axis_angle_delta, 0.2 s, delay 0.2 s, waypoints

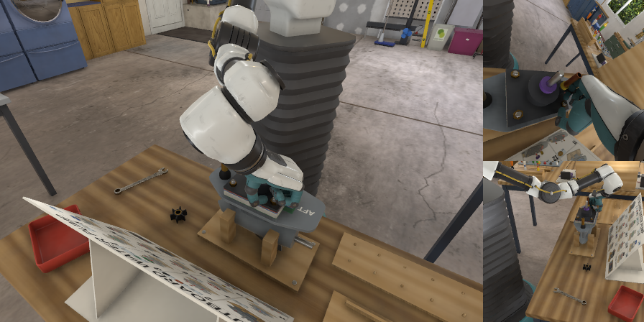R 507 -400 195, 0 0 -100, 13 99 0, 9, tips 17 30 106, 18 64 108, 6 43 74, -10 40 66, -21 39 60. Base. Camera 797 -609 562, -71 35 -61, 44 90 1

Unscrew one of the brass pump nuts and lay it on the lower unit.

position: 0.0 0.0 -0.2; rotation: -0.68 -0.13 -0.72 0.2; thumb: 0.0 0.0 0.0; index: 0.0 0.0 0.0; middle: 0.0 0.0 0.1; ring: 0.0 0.0 0.0; little: 0.0 0.0 0.0
base: 0.0 0.0 0.0
